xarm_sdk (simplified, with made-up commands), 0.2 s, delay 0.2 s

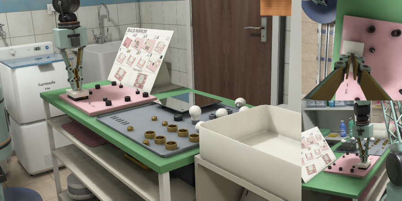R 378 -402 79, 0 0 -100, 100 0 0, 6. Base. Camera -164 -1891 430, 50 82 -27, 84 -53 -7
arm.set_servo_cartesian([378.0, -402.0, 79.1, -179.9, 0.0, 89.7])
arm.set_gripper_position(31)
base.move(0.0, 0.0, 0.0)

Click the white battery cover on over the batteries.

arm.set_servo_cartesian([377.5, -401.5, 68.9, -180.0, 0.1, 89.7])
arm.set_gripper_position(0)
base.move(0.0, -0.1, 0.0)
